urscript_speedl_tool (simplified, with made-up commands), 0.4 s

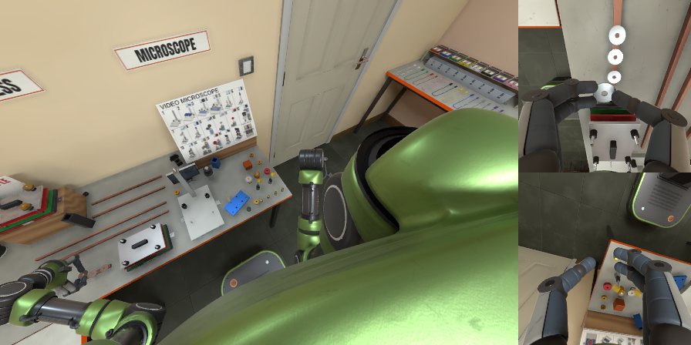R 218 692 392, 0 100 0, -63 0 -78, 26, tips 0 -22 145, 12 21 147, -12 21 146. L -681 781 11, -1 100 0, -40 0 92, 17, tips 0 17 128, 12 -17 130, -12 -17 130. Base. Camera 879, 0 85 52, 100 0 0

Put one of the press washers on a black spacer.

right: speedl(in_tool([0.000, -0.001, 0.000, 0.00, 0.00, 0.00]), a=5)
right: rq_move(203)
right: set_thumb([0.000, 0.000, 0.000])
right: set_index([0.000, 0.000, 0.000])
right: set_middle([0.000, 0.000, 0.000])
left: speedl(in_tool([-0.213, -0.017, -0.014, 0.01, 0.00, 0.12]), a=5)
left: rq_move(226)
left: set_thumb([0.000, 0.000, 0.000])
left: set_index([0.000, 0.000, 0.000])
left: set_middle([0.000, 0.000, 0.000])
set_base([0.000, 0.000, 0.000])
